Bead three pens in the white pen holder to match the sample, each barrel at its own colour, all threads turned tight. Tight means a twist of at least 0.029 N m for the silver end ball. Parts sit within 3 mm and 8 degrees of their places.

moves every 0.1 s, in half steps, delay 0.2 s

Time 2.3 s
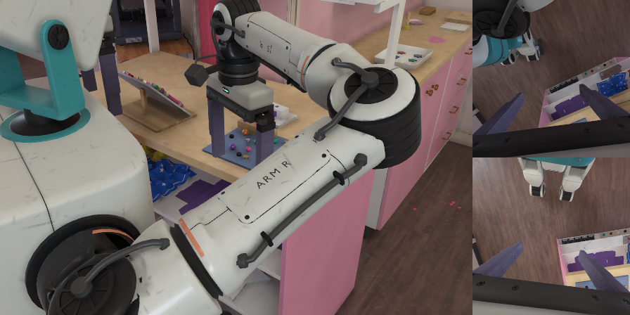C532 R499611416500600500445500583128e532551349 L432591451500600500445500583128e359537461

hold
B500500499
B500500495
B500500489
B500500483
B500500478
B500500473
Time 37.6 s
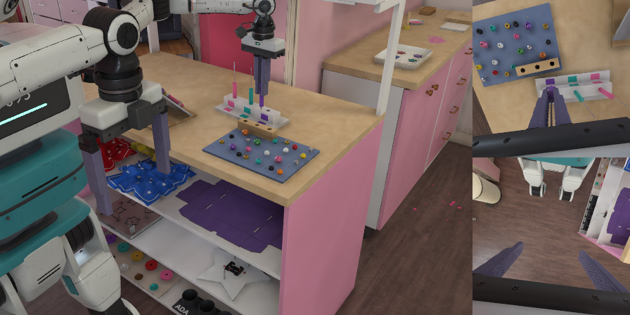C532 R455611403500600500556500583128e406551346 L520639568499600499428500569011e446569561

L505502504
hold
hold
hold
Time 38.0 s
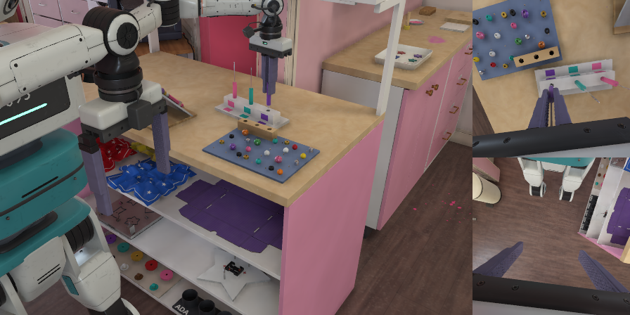C532 R455611403500600500556500583128e406551346 L524640571500600499429500570011e450571559

L500504500
L502510501
L502512501
L502512501
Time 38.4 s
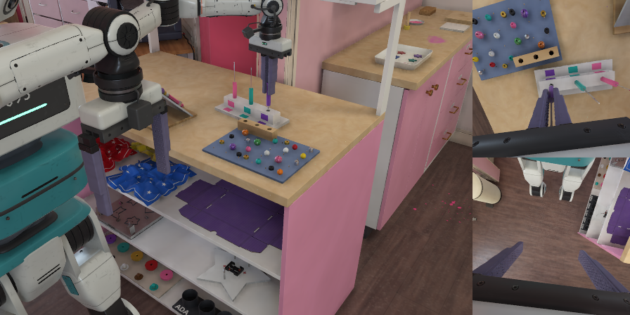C532 R455611403500600500556500583128e406551346 L524640572500600500429500570011e450571559

L500512500
L500512500
L500510500
L500510500
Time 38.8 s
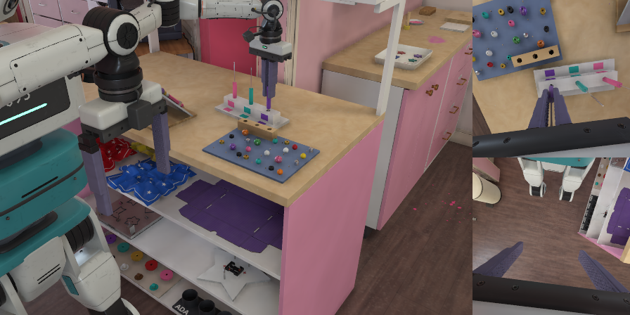C532 R455611403500600500556500583128e406551346 L525643572500600500429500570011e451571559

L500512500
L500512500
L500512500
L500512500
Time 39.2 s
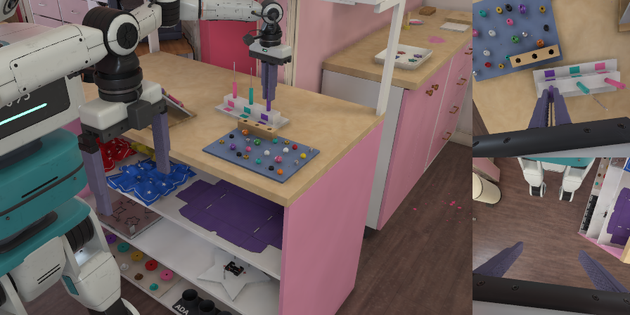C532 R455611403500600500556500583128e406551346 L525646572500600499429500570011e451572559

L500510500
L500510500
L500510500
L500512500
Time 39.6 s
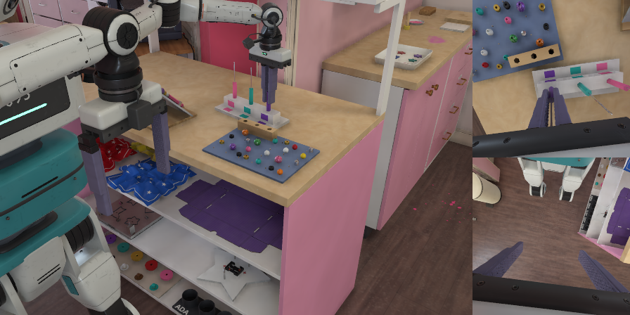C532 R455611403500600500556500583128e406551346 L525648572500600500429500570011e451572559

L500512500
hold
L500502500
hold
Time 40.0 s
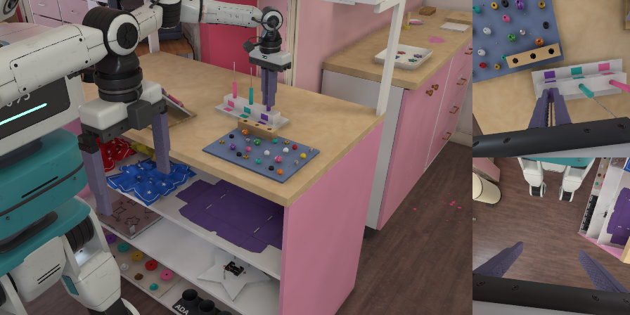C532 R455611403500600500556500583128e406551346 L525650572500600500429500570011e451572559

hold
L500502500500500500514
hold
hold
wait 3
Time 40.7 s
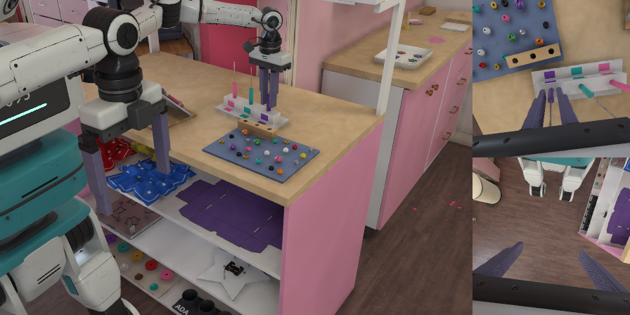C532 R455611403500600500556500583128e406551346 L525651572500600500429500570025e451572559

L497500498
L489498489
L480496477e477492510
L474496462500498500500e469488511
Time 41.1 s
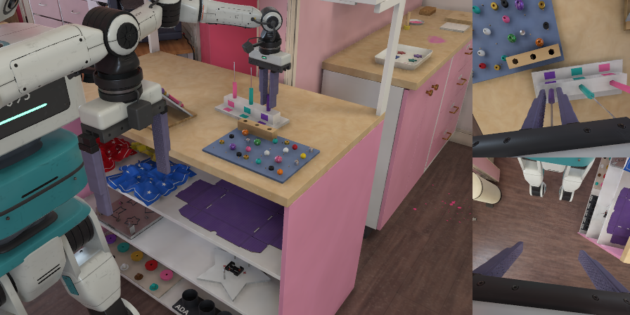C532 R455611403500600500556500583128e406551346 L524651571500600500429500570025e451572559

L478498447500494500500e475490509
L497502429500486500500
L519506416499480502500
L532510411499478502500
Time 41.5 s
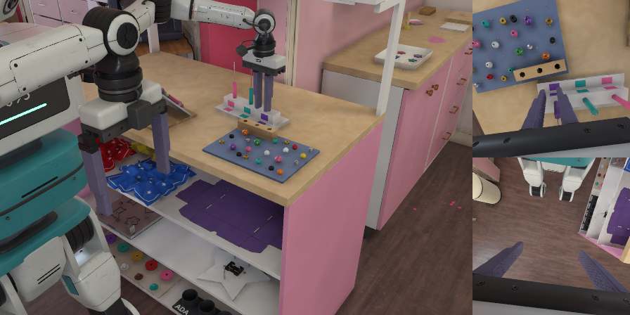C532 R455611403500600500556500583128e406551346 L519650561501600500426500568025e445569561

L534512407500476500500
L532512406500474500500
L533512409500474500500
L532516413500476500500
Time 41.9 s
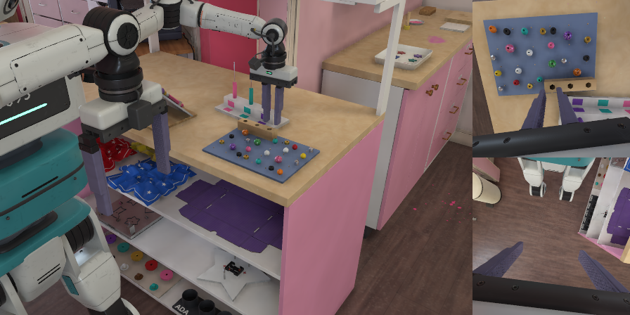C532 R455611403500600500556500583128e406551346 L526652542500600501416500554025e452573559

L529520424498480499500
L522516446498484499500
L513510467500490500500
hold
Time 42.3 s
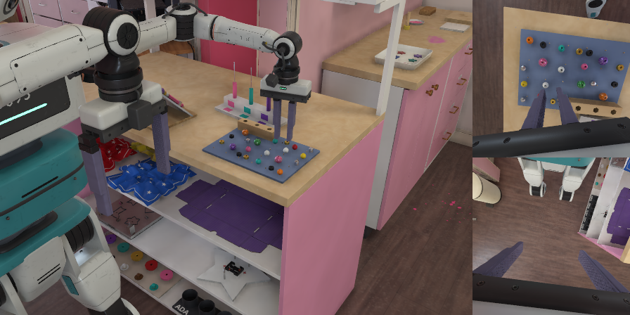C532 R455611403500600500556500583128e406551346 L532656524500600500408500539025e462580553

L501500496
L500498500498500499500
hold
hold
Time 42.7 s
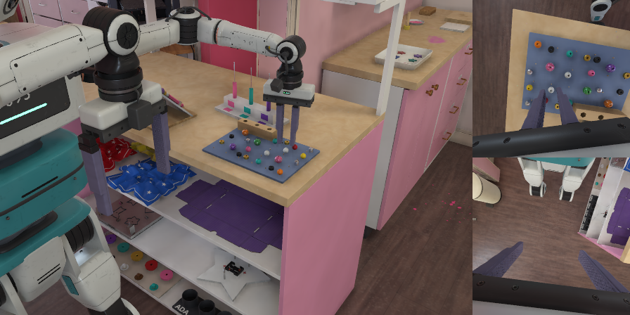C532 R455611403500600500556500583128e406551346 L533656521500600501407500536025e465582551

L500514500
L500528500
L500534500
L499530502
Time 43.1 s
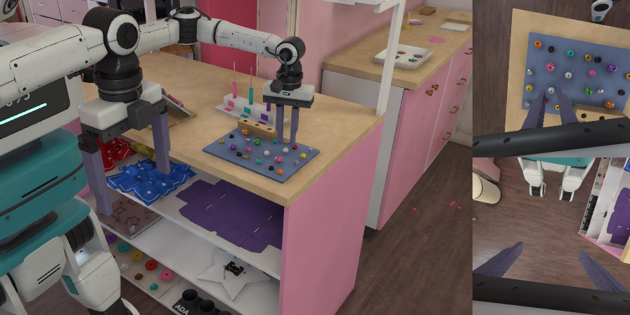C532 R455611403500600500556500583128e406551346 L533658521500600500407500536025e465582551

L500518500
hold
hold
hold
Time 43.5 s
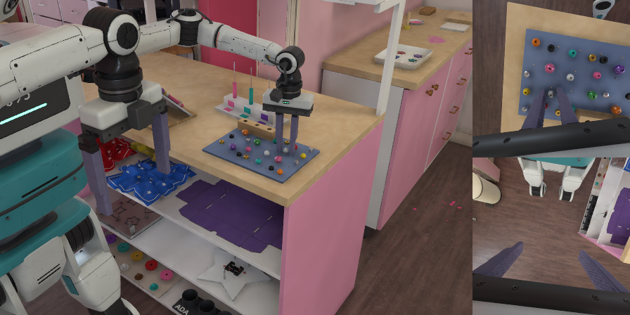C532 R455611403500600500556500583128e406551346 L533664521500600500407500536025e465583551

L502500501500500500487
hold
L500500500
hold
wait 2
